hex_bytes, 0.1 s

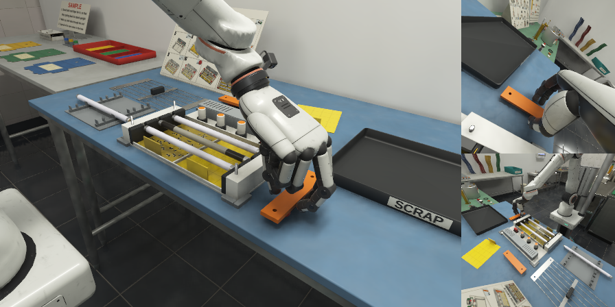R 114 344 453, 3 100 -3, 76 -4 -65, 42, tips 21 34 176, 34 97 178, 9 97 178, -14 61 80, -31 60 73. Base. Camera 380, 1 50 86, 100 -1 0

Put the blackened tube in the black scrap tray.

801804792800800800A108008008008008008008008008008017F280080B7E67FC800800800
